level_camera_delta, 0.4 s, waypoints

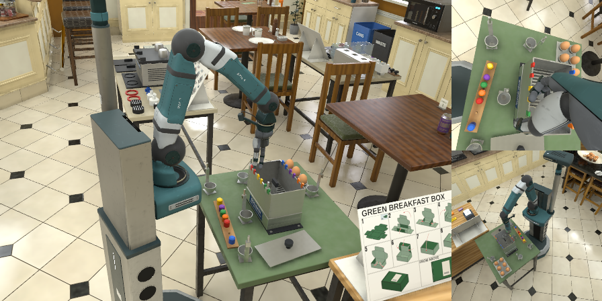R 146 766 1214, -17 80 -58, 22 60 77, 46, tips 15 34 125, 23 71 98, 4 120 123. Base. Camera 1033, 2 51 86, 100 -5 0

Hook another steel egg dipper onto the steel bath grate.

R481612515500442500499t500499500i500500500m500500500 B500500500
